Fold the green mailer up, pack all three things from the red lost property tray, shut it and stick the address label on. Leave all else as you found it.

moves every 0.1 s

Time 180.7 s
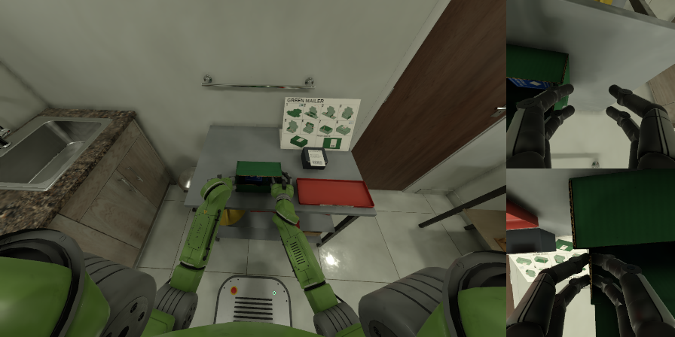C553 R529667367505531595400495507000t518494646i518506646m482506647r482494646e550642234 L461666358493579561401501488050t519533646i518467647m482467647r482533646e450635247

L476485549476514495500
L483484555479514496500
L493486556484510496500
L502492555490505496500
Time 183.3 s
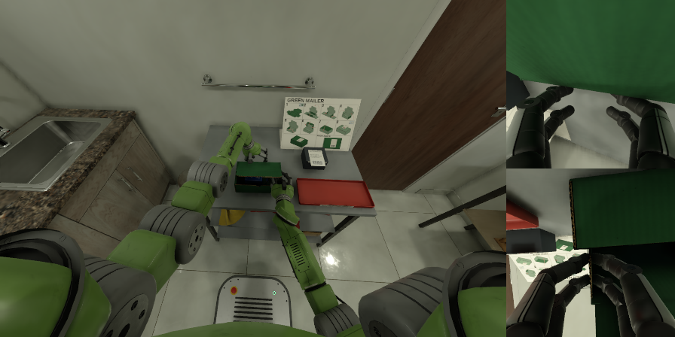C553 R530667366505531595400495507000t518493646i518507646m482507647r482493646e551642233 L504677403535592520406533511050t519533647i518467647m482467647r482533646e466601317

Rt500499500i500501500m500501500r500499500 Lt499500500
Rt500499499i500501499m500501499r500499499
Rt500499499i500502499m500501499r500498499
R500499495497500499500t500492499i500508500m500509499r500490499
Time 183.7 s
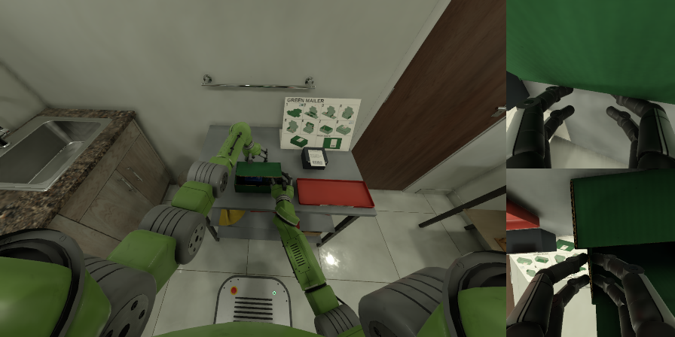C553 R530667365505531595400495507003t518490646i518508646m482510647r482491646e551642232 L504677403535592520406533511050t518533647i518467647m482467647r482533646e466601317

R501497486490499499500t500486500i500512501m500513499r500487500
R501495479485497498500t500489501m500510500r500490501
R500494477483496498500t500496501 Lt501500499
R499490477485501505500i500503500
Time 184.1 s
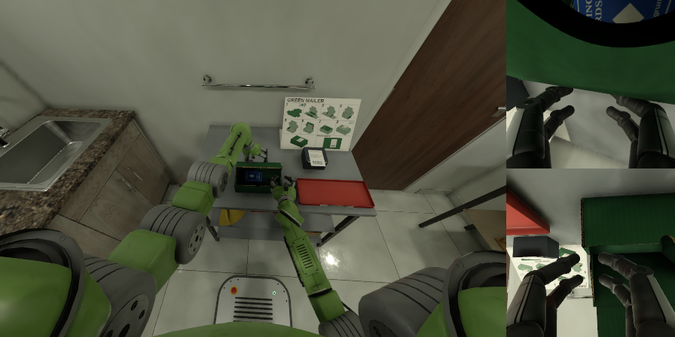C553 R530666358503547588400499504026t518477647i518520646m482521646r482480647e552638229 L504677402534592519406533511050t518533647i518467647m482467647r482533646e466601317

R497483478487510517500
R494477480489517526500t500501500
R492473484492521530500
R490471487494523530500
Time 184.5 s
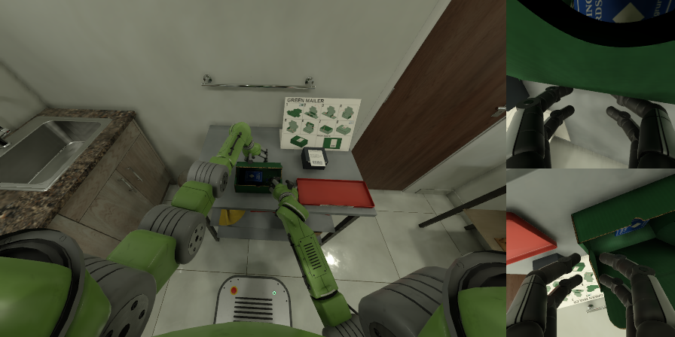C553 R528658350502561579408471525026t518479647i518521646m482521646r482479647e552634228 L504677403535592520406533511050t519533646i518467647m482467647r482533646e466601317

R487469489495524529500
R485467491497524529500 Lt500501501
R484466495499524530500
R483467500501524530500
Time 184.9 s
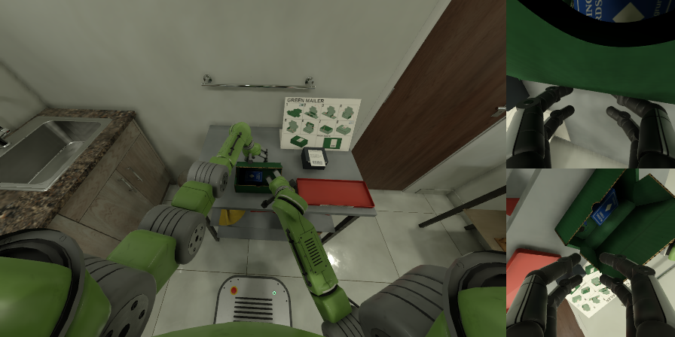C553 R523646347502565576440440553026t518479647i518521646m482521647r482479647e552630233 L504677403535592520406533511051t519534647i518467647m482467647r482533646e466601317

R482468505503524529500
R482469511505523529500
R481469516507523529500 Lt500499500
R484476514506518522500
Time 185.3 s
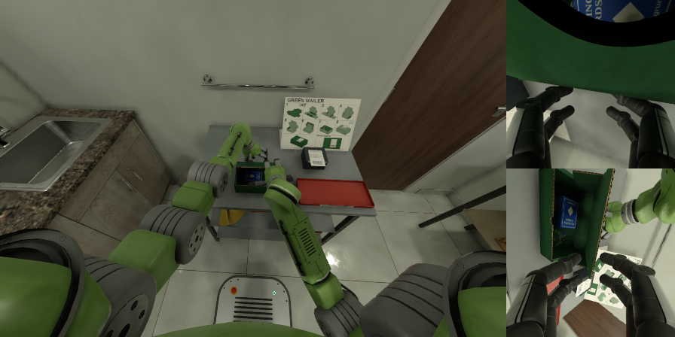C553 R515633351501561579488422561026t518479647i518521646m482521647r482479647e548629240 L504677403534592520406533511051t519534647i518467647m482467647r482533646e466601317

R491487507503510512500 Li500501500
hold
R500499499
hold
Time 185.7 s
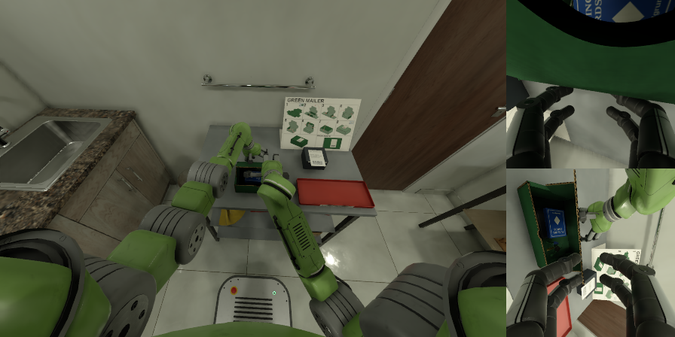C553 R513630353502560580502420560026t518479647i518521646m482521647r482479647e547628243 L504678402534592520406533511050t519533647i518467647m482467647r482533646e466601317

R500500499t500505500i500496500m500495500r500505500
R500503499
R500504499t500505500i500496500m500495500r500505500 Li500499500
R500505498t500505500i500495500m500495500r500505500
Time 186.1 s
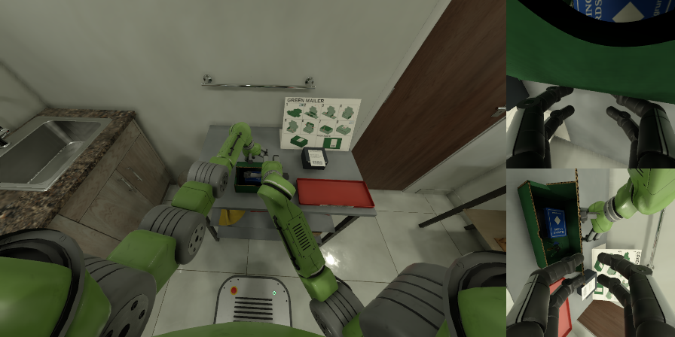C553 R513631353502560580502420560017t518484647i518517646m482517647r482484647e547628243 L504677403535592520406533511049t519533647i518467647m482467647r482533646e466601317

R499504498t500505500m500495500r500505500
R499505498t500505500i500495500m500495500r500506500
R499505499500501500500t500505500i500495500m500495500r500506500
R500505499t500505500i500495500m500495500r500506500
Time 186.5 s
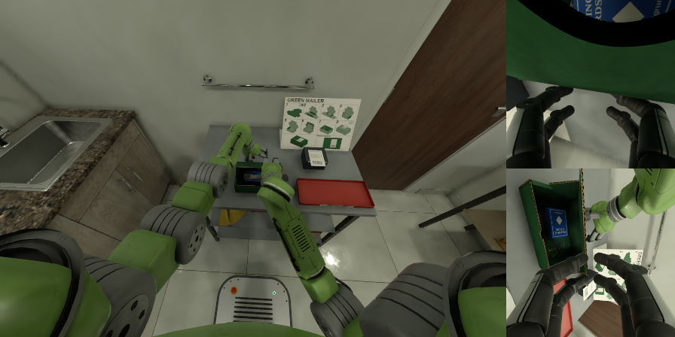C553 R513633353502560580502420560006t518490647i518512647m482511647r482490647e547629242 L504677403535592520406533511050t519533647i518467647m482467647r482533646e466601317

R500504500t500505500i500495500m500495500r500506500
R500504502t500504500i500495500m500495500
R500504504i500495500m500496500
R500504504t500505498i500493497m500493497r500508496
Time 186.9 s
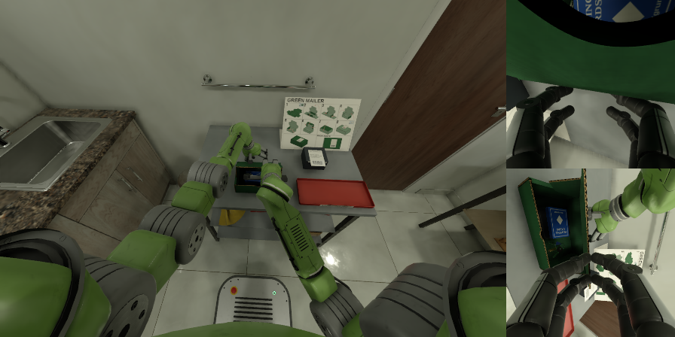C553 R513635354503560580503420560000t518494647i518508647m482507648r482494648e547629243 L504677403535592520406533511050t519533647i518467647m482467647r482533646e466601317

R500506502501500500500t500507497i500491496m500490496r500510495
R500508498502500499500t500508496i500490495m500489495r500512495
R499512495505500499500t500518490i500476486m500475486r500525486
R499517492508500500500t500514492i500479489m500478488r500521488
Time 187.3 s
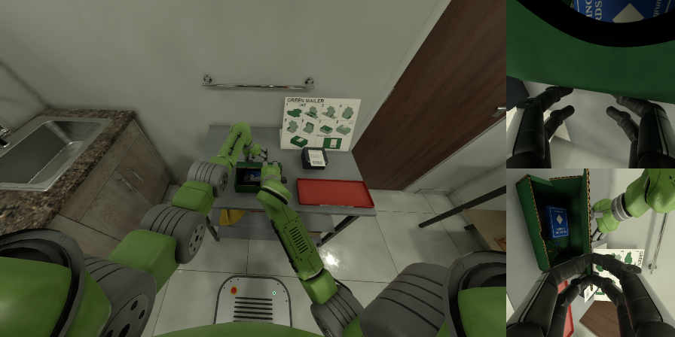C553 R513638354503557582502418557000t518497646i518506646m482506647r482497646e548631241 L504677403535592520406533511050t519533647i518467647m482467647r482533646e466601317

R499522490511500500500t500515492i500478488m500476487r500522487
R499525491514500499500t500517491i500476486m500474485r500524485 Lt500500499
R500526494515500499500t500518490i500474485m500473484r500525484
R499527498514499499500t500514492i500479489m500478488r500521488
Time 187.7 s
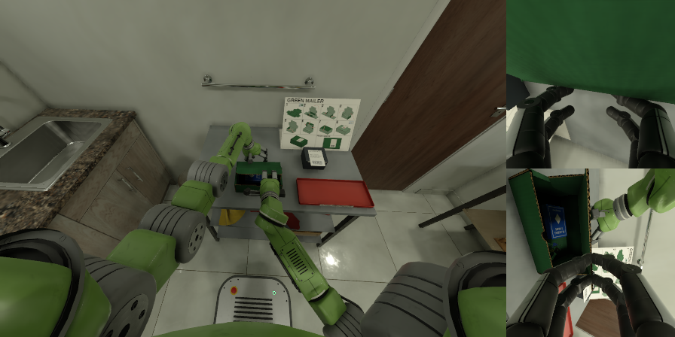C553 R513645350504541591502409541000t518498646i518506646m482506647r482497646e555635232 L504677404535592520406533511049t519533646i518468647m482467647r482533646e466601318

R499528501513499499500t500513493
R499528504511500499500t500514492i500478489m500476487r500522487
R499525506510500500500t500514493i500481490m500478488r500521489
R499522507508500500500t500513493i500481491m500479489r500519490
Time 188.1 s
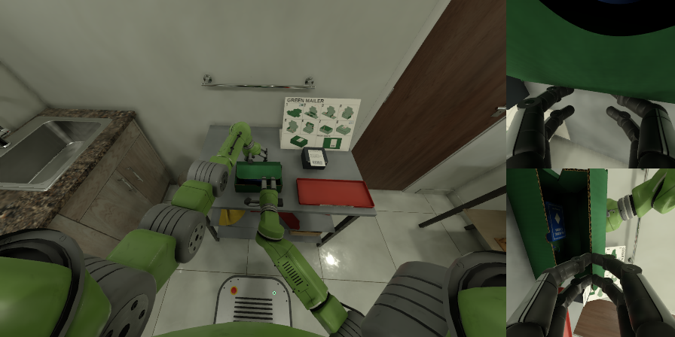C553 R513654350504526597501403526000t518496646i518506646m482507647r482497646e557638229 L504677403535592520406533511049t519533646i518468647m482467647r482533646e466601317

R499520508507500500500t500513494i500482491m500480490 Li500498500
R499518510505500500500t500507497i500490496m500488494r500512494 Lt499500501i500498500
R500515513504499500500t500505498i500493497m500492496r500508496
R501513516m500491496
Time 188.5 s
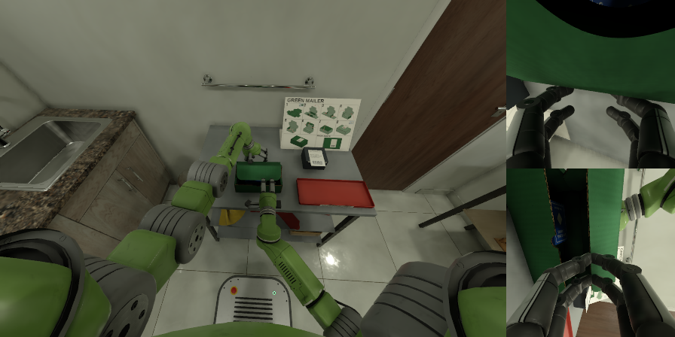C553 R513661355503518598501402518000t518497646i518506646m482506647r482497646e555642230 L504677403535592520406533511049t518533647i518468646m482467647r482533646e466601317

R501510517r500509496 Li500497500
R501508518t500505497m500490496r500508496 Lt501500500
R501504515t500506497i500491497m500489496r500510496
Rt500508496i500489495m500487494r500512494
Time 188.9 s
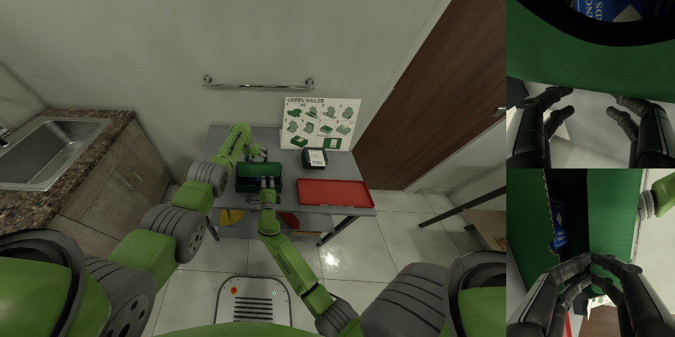C553 R513665361503517598501401517000t518495647i518507646m482507647r482495647e552643235 L504677403534592520406533511050t518533647i518467646m482467647r482533646e466601317

R499497493499500500500t500510495i500487494m500486493r500514493
R499493476497500500500i500486494m500485493r500515493
R499486466494501500500t500511495i500485493m500483492r500516492
R499480464491501500500t500512494i500483492m500482491r500517491 Lt500500499
